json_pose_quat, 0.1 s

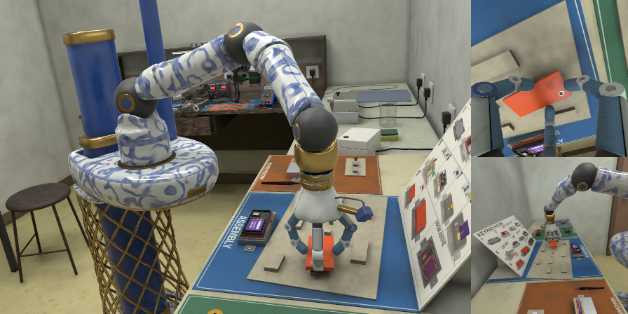R 616 33 32, 0 0 -100, -42 -91 0, 52, tips 0 -35 136, 29 16 136, -30 18 137. Base. Camera 1035 -498 474, -73 61 -32, 66 74 -10
{"arm": {"position": [0.616, 0.033, 0.032], "rotation": [0.001, 0.976, -0.216, 0.001], "gripper": 0.052, "thumb": [0.000, -0.035, 0.136], "index": [0.029, 0.016, 0.136], "middle": [-0.030, 0.018, 0.137]}, "base": [0.000, 0.000, 0.000]}

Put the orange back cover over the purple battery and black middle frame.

{"arm": {"position": [0.615, 0.033, 0.034], "rotation": [0.001, 0.977, -0.214, 0.001], "gripper": 0.050, "thumb": [0.000, -0.033, 0.136], "index": [0.028, 0.016, 0.136], "middle": [-0.028, 0.016, 0.136]}}
